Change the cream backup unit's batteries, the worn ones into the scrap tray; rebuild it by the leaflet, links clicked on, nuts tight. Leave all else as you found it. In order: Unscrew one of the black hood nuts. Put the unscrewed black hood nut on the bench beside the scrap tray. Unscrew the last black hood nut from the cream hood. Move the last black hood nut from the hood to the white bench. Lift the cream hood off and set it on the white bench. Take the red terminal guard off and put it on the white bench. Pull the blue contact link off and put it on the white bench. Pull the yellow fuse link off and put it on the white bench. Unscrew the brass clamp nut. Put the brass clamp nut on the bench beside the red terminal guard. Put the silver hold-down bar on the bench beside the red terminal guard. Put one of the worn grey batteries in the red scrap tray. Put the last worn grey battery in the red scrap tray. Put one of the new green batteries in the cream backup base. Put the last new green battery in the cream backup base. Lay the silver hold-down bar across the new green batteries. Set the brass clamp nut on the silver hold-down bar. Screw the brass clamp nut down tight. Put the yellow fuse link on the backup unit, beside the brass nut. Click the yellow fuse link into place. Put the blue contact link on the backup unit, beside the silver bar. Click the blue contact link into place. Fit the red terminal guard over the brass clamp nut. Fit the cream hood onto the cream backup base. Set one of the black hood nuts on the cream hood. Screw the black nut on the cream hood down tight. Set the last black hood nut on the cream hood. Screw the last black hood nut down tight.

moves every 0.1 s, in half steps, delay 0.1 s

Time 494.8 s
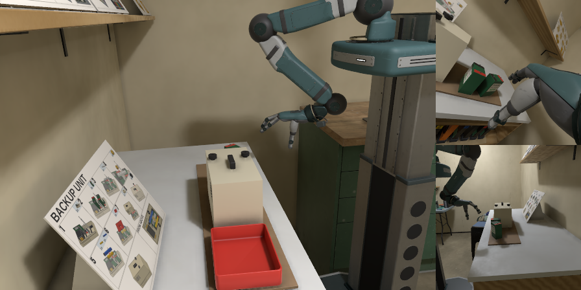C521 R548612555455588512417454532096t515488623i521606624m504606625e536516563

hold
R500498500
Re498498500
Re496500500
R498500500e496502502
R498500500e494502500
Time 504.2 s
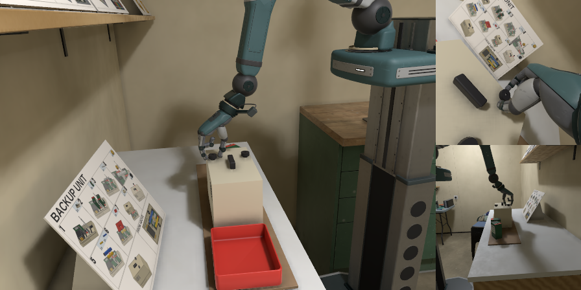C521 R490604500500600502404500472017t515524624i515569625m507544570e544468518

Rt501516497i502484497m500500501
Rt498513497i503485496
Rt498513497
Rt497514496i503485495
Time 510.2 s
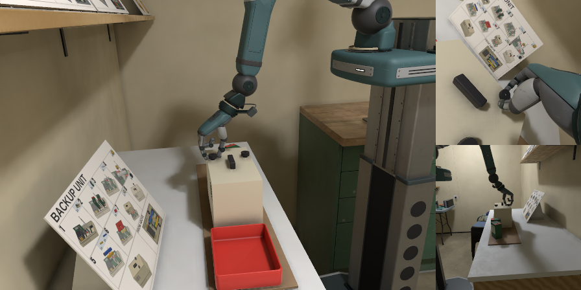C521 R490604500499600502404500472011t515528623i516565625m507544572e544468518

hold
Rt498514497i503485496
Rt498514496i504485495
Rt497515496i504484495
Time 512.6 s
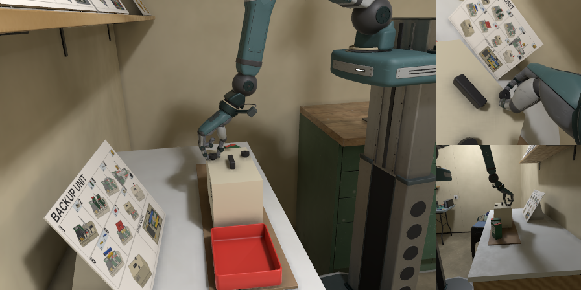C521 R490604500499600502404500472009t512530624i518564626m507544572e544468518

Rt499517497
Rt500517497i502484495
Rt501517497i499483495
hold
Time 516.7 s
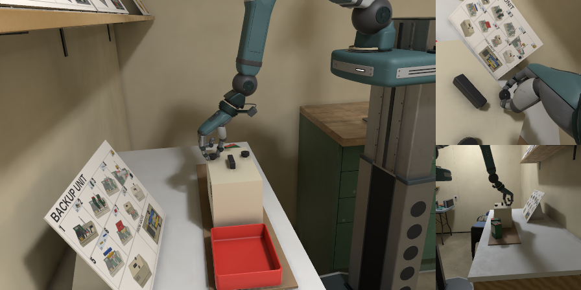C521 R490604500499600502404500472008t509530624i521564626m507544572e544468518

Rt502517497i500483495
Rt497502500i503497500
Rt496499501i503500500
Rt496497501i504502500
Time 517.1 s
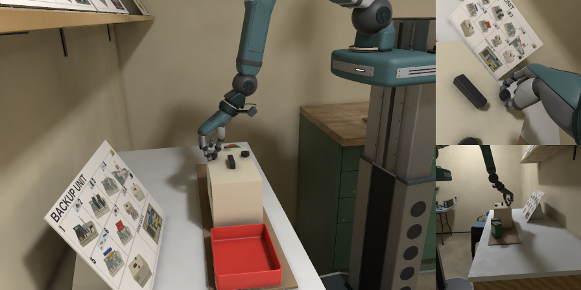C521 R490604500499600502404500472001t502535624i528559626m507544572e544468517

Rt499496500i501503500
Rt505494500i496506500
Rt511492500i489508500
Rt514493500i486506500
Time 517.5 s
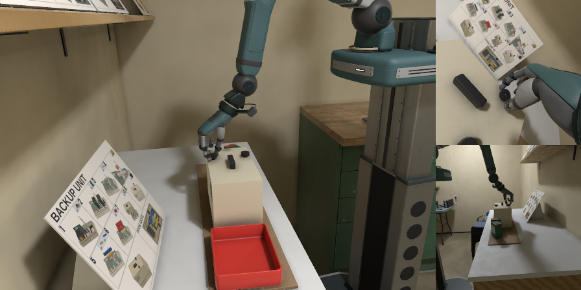C521 R490604500500600502404500472007t500531624i529562626m507544572e544468518

Rt511498499i490501499
Rt506506498i495493498
Rt503513497i500487497
Rt502515497i502485497
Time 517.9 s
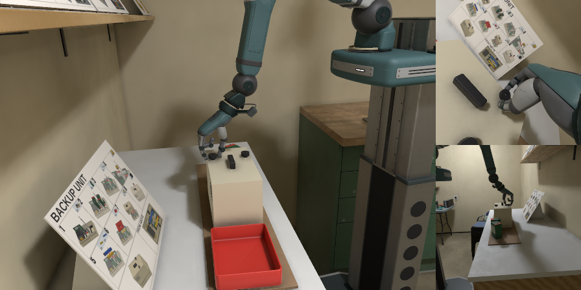C521 R490604500500600502404500472013t514527624i516566625m507544572e544468518

Rt498513497i502486497
Rt498513497i503486496
Rt497514497i503485496
Rt498515497i504485496
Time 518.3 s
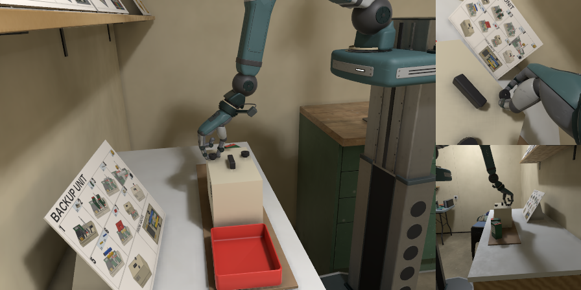C521 R490604500499600502404500472009t513530624i516564626m507544572e544468518

Rt498515496i504485495
Rt499516496i503484495
Rt500516497i501484495
Rt502516498i500484496
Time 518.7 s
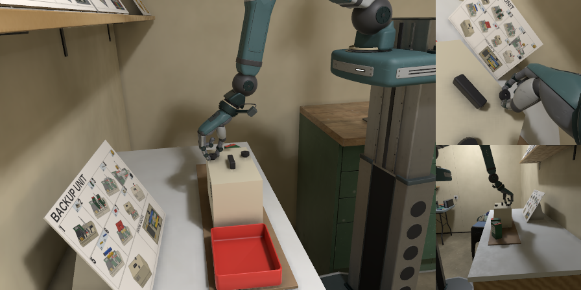C521 R490604500499600502404500472005t507532624i523562626m507544572e544468518

Rt503516498
Rt496501500i503499500
Rt495497500i504502500
Rt497496500i503503500
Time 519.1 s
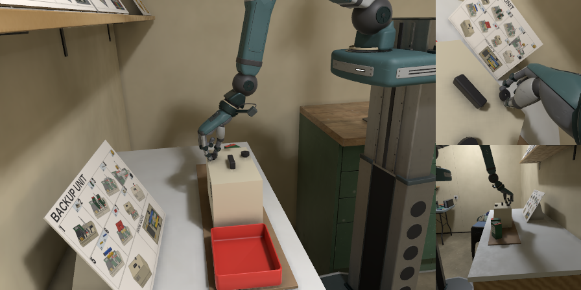C521 R490604500499600502404500472000t502536624i528558626m507544572e544468518

Rt502494500i498505500
Rt509492500i492508500
Rt514492500i487508500
Rt513496500i488504500
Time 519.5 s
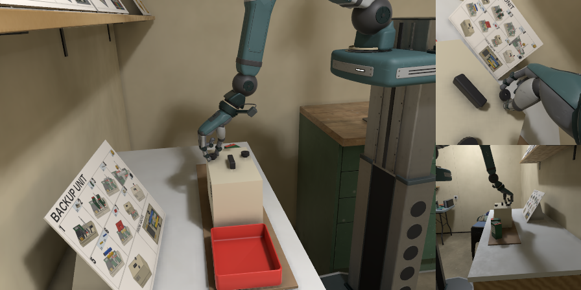C521 R490604500500600502404500472009t503530624i527564626m507544572e544468518

Rt508502499i493497499
Rt504510498i498489498
Rt502515497i501484497
Rt498514497i502485496
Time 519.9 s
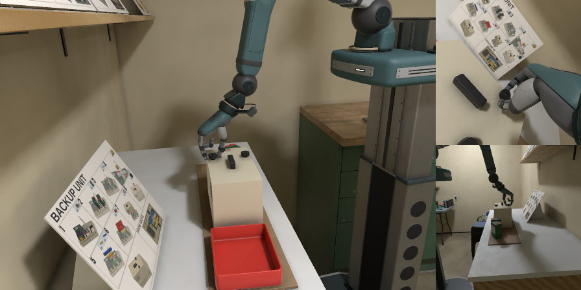C521 R490604500499600502404500472011t515529623i516565625m507544572e544468518

hold
Rt497513496i503486495
Rt498514496i504485495
Rt497515496i504485495
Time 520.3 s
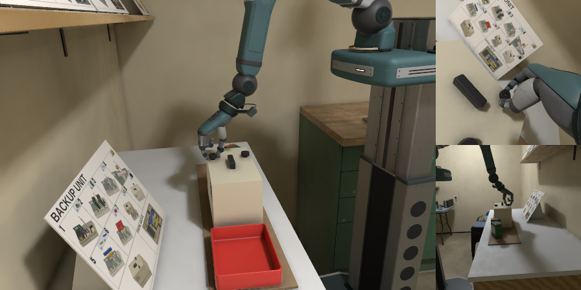C521 R490604500499600502404500472009t513530624i516563626m507544572e544468517

Rt498516497i504485496
Rt499517497i503484495
Rt500517497i501484495
Ri498484495
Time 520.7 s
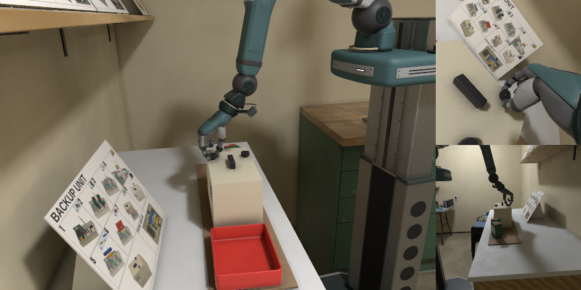C521 R490604500499600502404500472005t506532624i524561626m507544572e544468518

Rt497501500i502498500
Rt495499500i503500500
Rt495498500i504501500
Rt499496500i500504500
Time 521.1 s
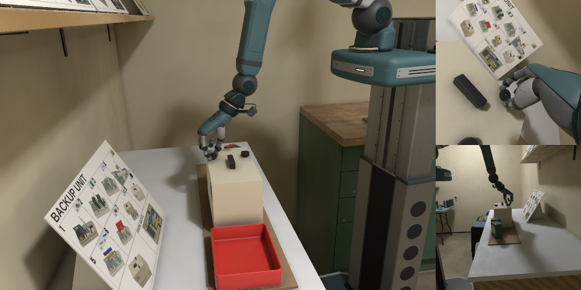C521 R490604500499600502404500472003t501534624i529560626m507544572e544468518

Rt506493500i494507500
Rt512492500i488508500
Rt514494500i487505500
Rt510499500i491500500
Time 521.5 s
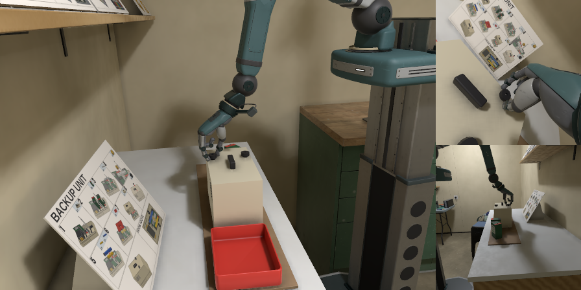C521 R490604500500600502404500472012t505528624i524566626m507544572e544468518

Rt506507499i497492499
Rt503514497i501485497
Rt502515497i502485496
Rt498513497i502486496
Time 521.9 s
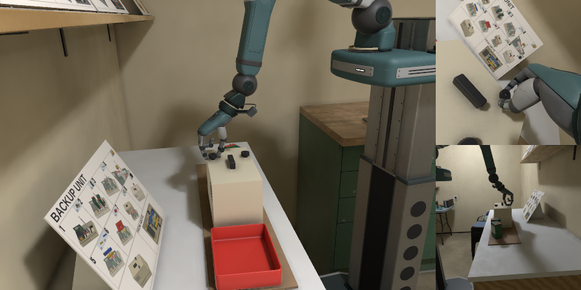C521 R490604500499600502404500472010t515529624i516564626m507544572e544468518

Ri502486496
Rt497514496i503485495
Rt497515496i504485495
Ri504484495
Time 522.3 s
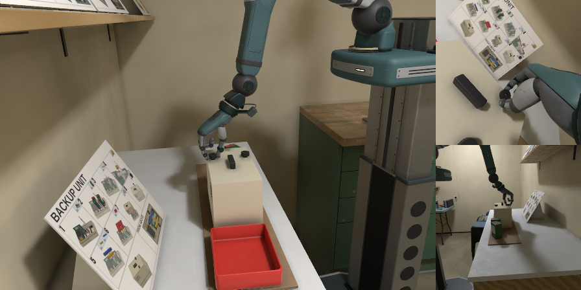C521 R490604500499600502404500472008t512530624i518564626m507544572e544468518

Rt498516497i503484495
Rt500517497i502484495
Rt501517498i500484496
Ri498484495
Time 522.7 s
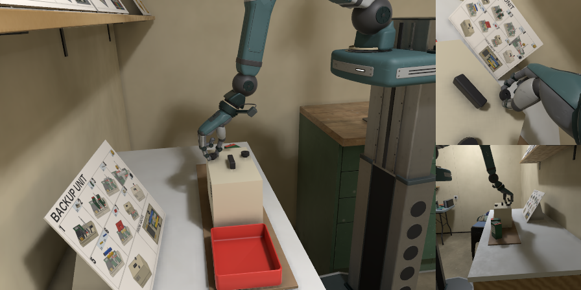C521 R490604500499600502404500472004t505533624i526560625m507544572e544468518

Rt496500500i503499500
Rt495498500i504502500
Rt497496500i502503500
Rt503493500i497506500
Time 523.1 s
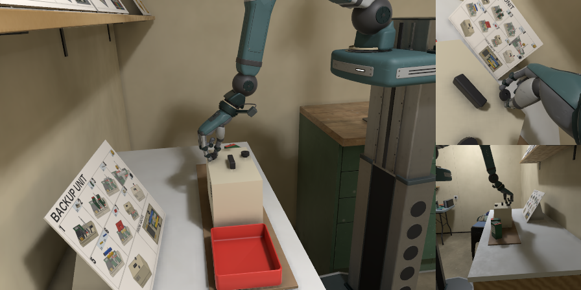C521 R490604500500600502404500472003t499534624i531560626m507544572e544468518

Rt510492500i490507500
Rt514493500i486506500
Rt512497499i489502499
Rt507504499i494496499
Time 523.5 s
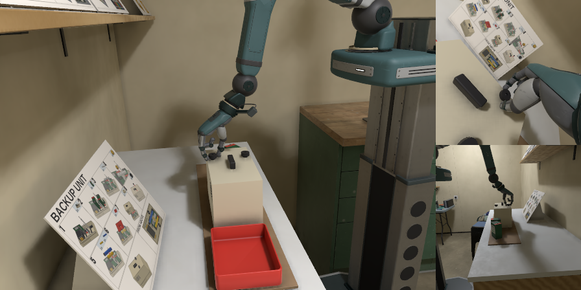C521 R490604500500600502404500472015t511526624i519567626m507544572e544468518

Rt503512498i499488498
Rt502515497i501485497
Rt498514497i502485496
Ri503485496
